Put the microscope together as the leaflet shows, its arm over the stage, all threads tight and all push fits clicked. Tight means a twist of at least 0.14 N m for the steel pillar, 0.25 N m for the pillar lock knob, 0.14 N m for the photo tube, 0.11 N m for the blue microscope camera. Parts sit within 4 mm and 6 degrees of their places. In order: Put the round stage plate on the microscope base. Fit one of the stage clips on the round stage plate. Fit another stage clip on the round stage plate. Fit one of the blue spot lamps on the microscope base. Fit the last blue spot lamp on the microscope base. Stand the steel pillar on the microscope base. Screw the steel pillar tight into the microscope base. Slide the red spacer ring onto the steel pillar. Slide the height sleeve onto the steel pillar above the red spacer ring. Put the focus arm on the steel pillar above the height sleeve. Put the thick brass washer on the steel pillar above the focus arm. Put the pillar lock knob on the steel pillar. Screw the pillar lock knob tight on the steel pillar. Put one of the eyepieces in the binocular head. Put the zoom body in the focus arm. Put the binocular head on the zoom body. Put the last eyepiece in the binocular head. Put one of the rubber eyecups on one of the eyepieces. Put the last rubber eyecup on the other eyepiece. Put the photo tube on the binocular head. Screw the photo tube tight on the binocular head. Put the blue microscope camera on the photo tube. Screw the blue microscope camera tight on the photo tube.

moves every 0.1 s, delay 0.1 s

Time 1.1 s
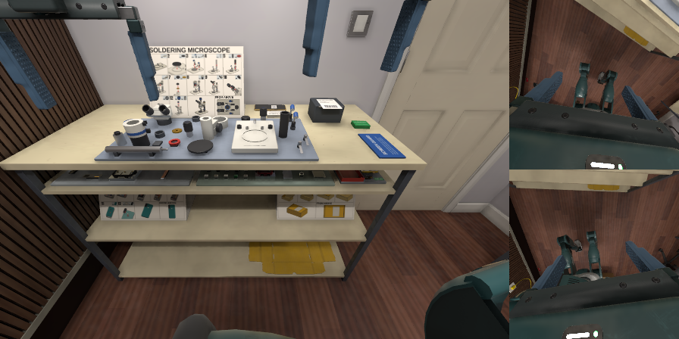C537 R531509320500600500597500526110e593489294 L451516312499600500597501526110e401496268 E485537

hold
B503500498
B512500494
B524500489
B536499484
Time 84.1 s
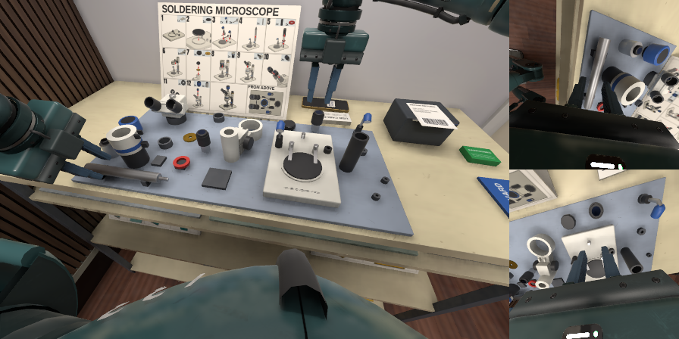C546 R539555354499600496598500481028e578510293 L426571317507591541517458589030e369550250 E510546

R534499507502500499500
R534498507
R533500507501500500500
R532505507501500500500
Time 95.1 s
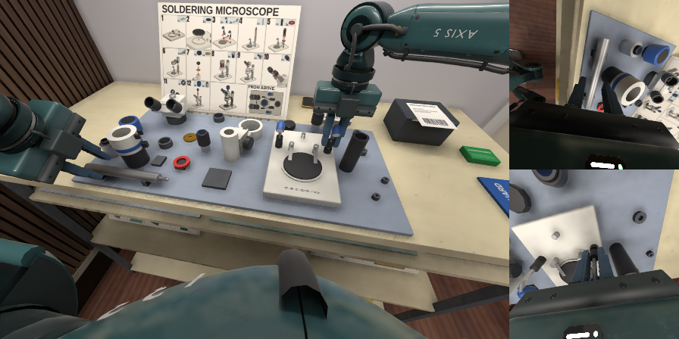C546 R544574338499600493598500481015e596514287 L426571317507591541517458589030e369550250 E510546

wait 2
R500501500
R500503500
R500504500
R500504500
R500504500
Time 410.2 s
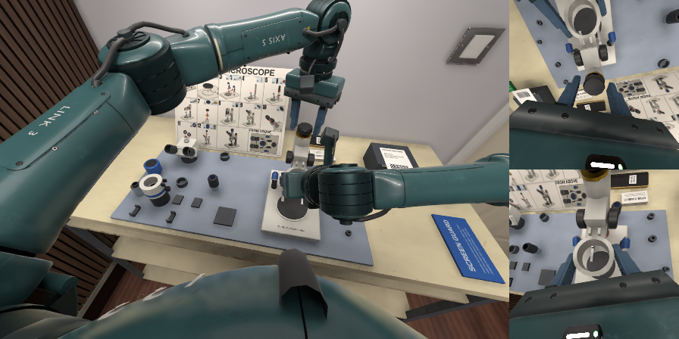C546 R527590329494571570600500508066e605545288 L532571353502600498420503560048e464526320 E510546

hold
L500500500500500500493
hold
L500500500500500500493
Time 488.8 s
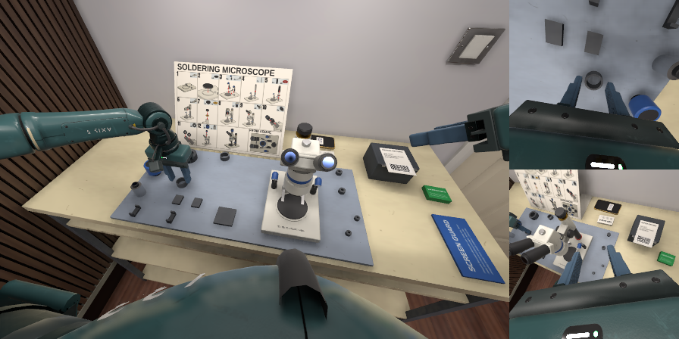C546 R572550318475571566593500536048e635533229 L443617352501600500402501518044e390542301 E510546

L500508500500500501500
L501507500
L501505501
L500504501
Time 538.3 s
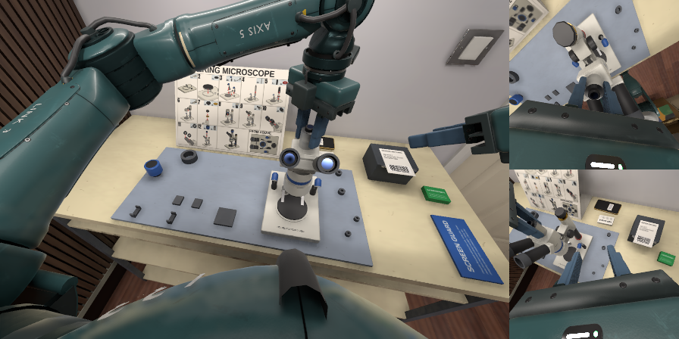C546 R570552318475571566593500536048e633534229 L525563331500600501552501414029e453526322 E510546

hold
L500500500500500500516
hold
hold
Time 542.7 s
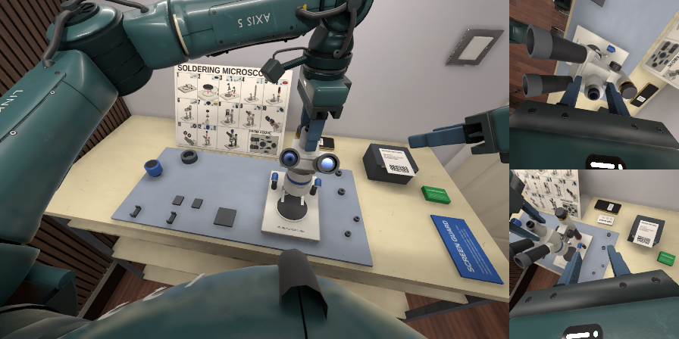C546 R570552318475571566593500536048e633534229 L525563331500600499491501600045e452520320 E510546

L501500500500470500500
L500500500500477500500
L499500500500488500500
hold
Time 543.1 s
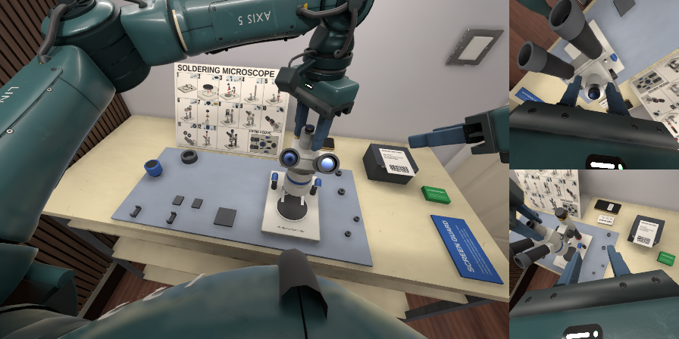C546 R570552318475571566593500536048e633534229 L526563331501600499451501587045e452519320 E510546

L500500499
hold
hold
hold
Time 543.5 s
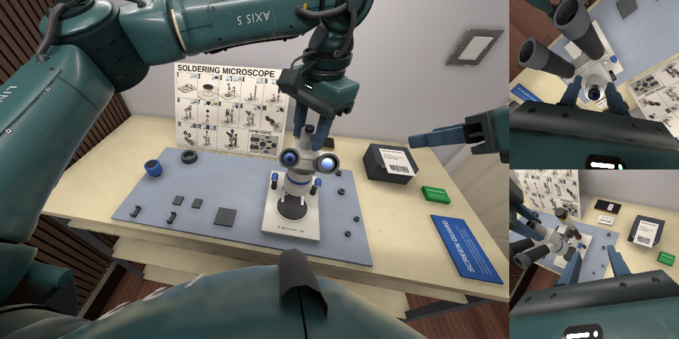C546 R570552318475571566593500536048e633534229 L525563330501600499449501586045e451519320 E510546

hold
L500500500500500500493
hold
L500500500500500500493
hold
L500500500500500500493
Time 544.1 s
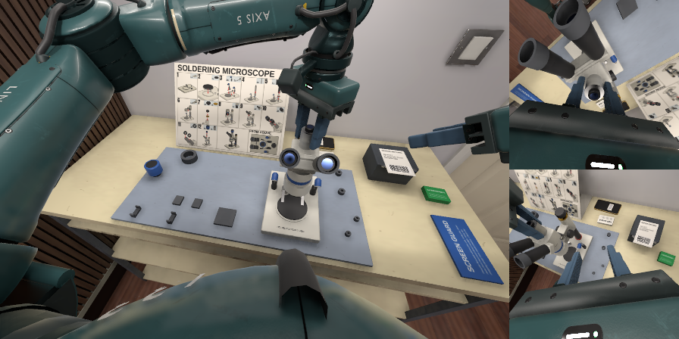C546 R570552318475571566593500536048e633534229 L525563330501600499449501586033e451519320 E510546

hold
L500500500500500500493
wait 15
L500500500500500500500
hold
hold
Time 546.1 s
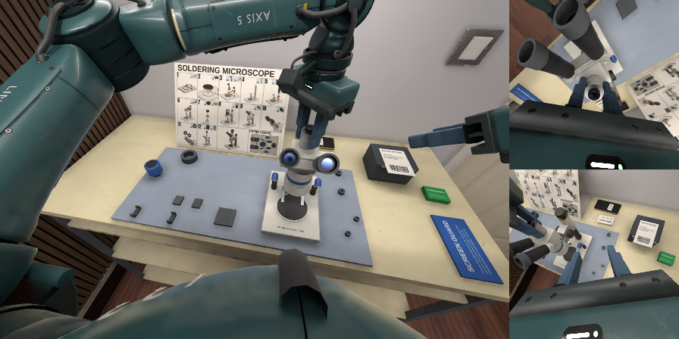C546 R570552318475571566593500536048e633534229 L525563330500600500449501586029e451519320 E510546

hold
L500500500500509500500
L500500500500525500500
L500500500500536500500
L500500500500540500500
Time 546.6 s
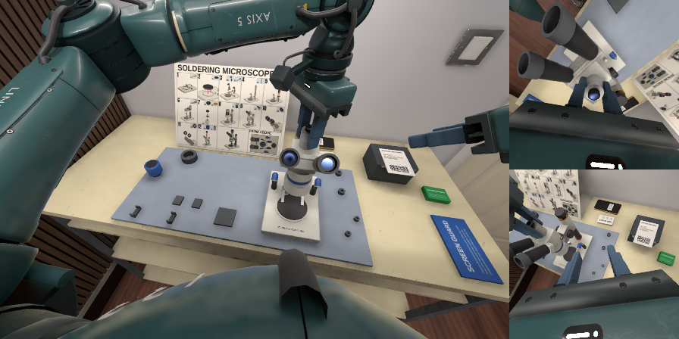C546 R570552318475571566593500536048e633534229 L525563330500600500471500596029e451519320 E510546

L500500500500540500500
L500500500500540500500
L500500500500540500500
L500500500500540499500
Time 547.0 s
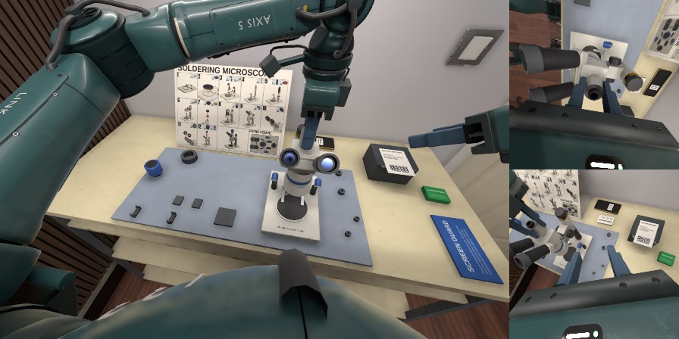C546 R570552318475571566593500536048e633534229 L525563330500600500530500595029e452521321 E510546

L501500500500540499500
L501500500500540500500
L501500500500540500500
L500500500500540499500
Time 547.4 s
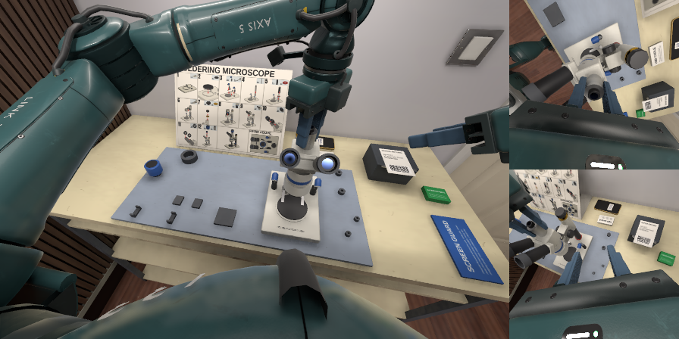C546 R570552318475571566593500536048e633534229 L525563331500600500579500562029e452523321 E510546

L500500500500539499500
L500500500500539500500
L501500500500540500500
L501500500500540499500
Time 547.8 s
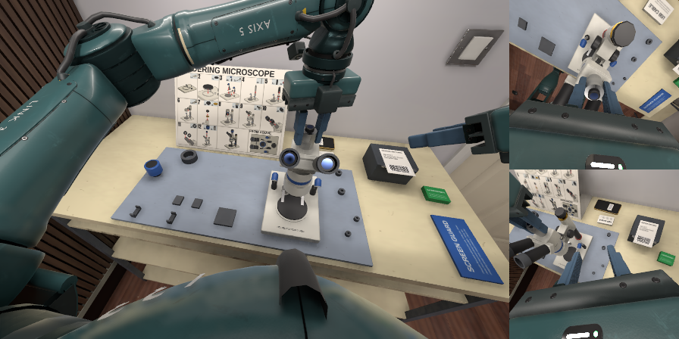C546 R570552318475571566593500536048e633534229 L525563331500600500600500507029e452525322 E510546

L500500500500540499500
L500500500500540499500
L500500500500540500500
L501500500500540500500
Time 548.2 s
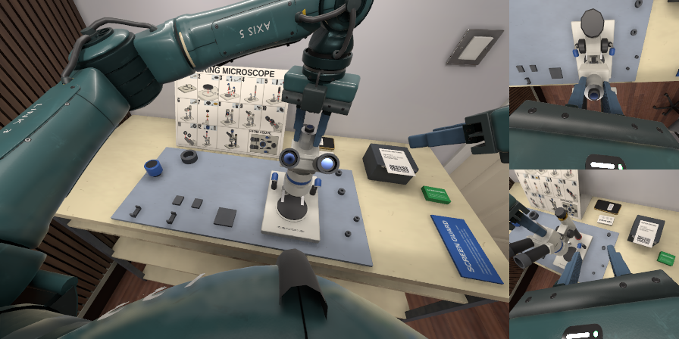C546 R570552318475571566593500536048e633534229 L525563331500600500586500450029e453526322 E510546

L501500500500540500500
L500500500500531499500
L500500500500515499500
hold
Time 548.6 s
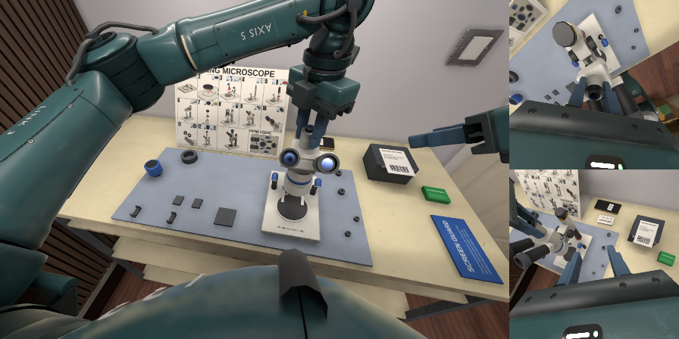C546 R570552318475571566593500536048e633534229 L525563331500600501552500414029e453527322 E510546

hold
L500500500500500500516
hold
hold
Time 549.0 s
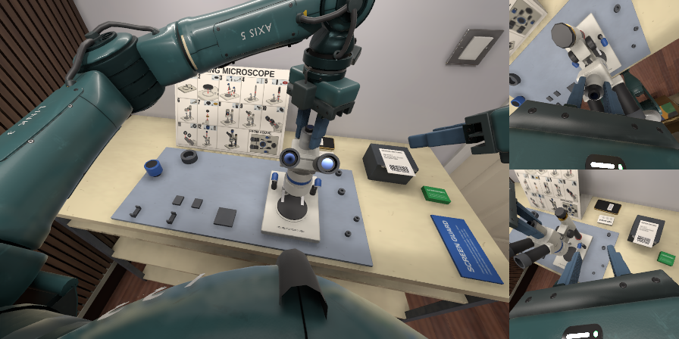C546 R570552318475571566593500536048e633534229 L525563331500600501551501414036e453527322 E510546

hold
hold
hold
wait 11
L500500500500493500500
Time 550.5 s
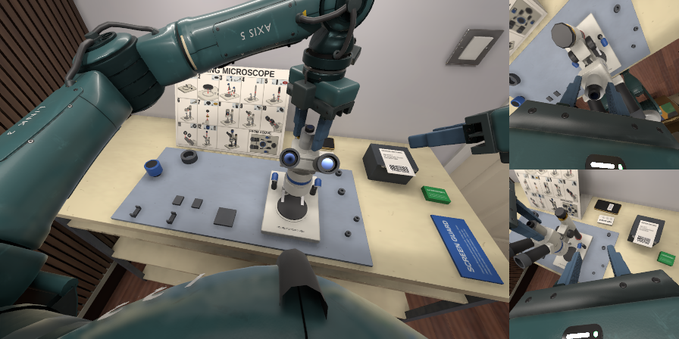C546 R570552318475571566593500536048e633534229 L525563331500600501551500414045e453527322 E510546

L500500500500481500500
L500500500500472500500
L500500500500469500500
L500500500500469500500
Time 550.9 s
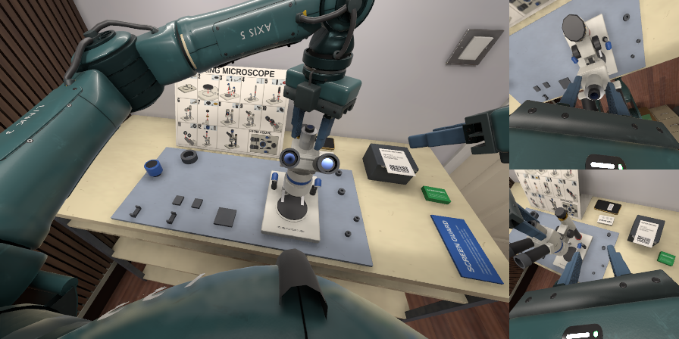C546 R570552318475571566593500536048e633534229 L525563331500600501574501433045e453527322 E510546

L500500500500469500500
L500500500500469500500
L500500500499469500500
L500500500499469499500
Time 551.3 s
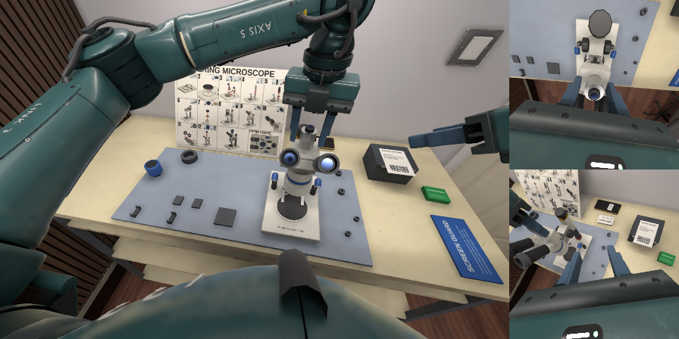C546 R570552318475571566593500536048e633534229 L525563331499600500597501474045e453526322 E510546

L500500500500470500500
L500500500500470500500
L501500500500469500500
L500500500500469500500
